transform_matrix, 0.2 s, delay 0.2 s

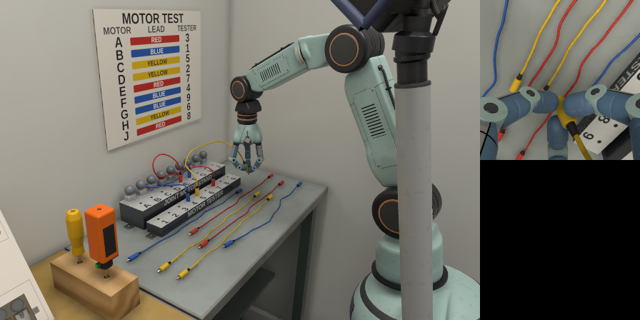R 437 -91 125, -5 -1 -100, 100 2 -5, 7, tips 0 -10 142, 11 5 134, -12 5 134. Base. Camera -106 853 587, 48 -79 -37, -85 -53 3
matrix: -0.020 0.999 -0.046 0.437 1.000 0.019 -0.008 -0.091 -0.007 -0.046 -0.999 0.125; gripper: 0.007; thumb: 0.000 -0.010 0.142; index: 0.011 0.005 0.134; middle: -0.012 0.005 0.134
base: 0.000 0.000 0.000

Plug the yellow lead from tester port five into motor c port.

matrix: -0.019 0.991 0.132 0.502 1.000 0.019 -0.003 -0.024 -0.006 0.132 -0.991 0.154; gripper: 0.000; thumb: 0.000 -0.006 0.140; index: -0.002 0.000 0.125; middle: 0.001 0.000 0.125
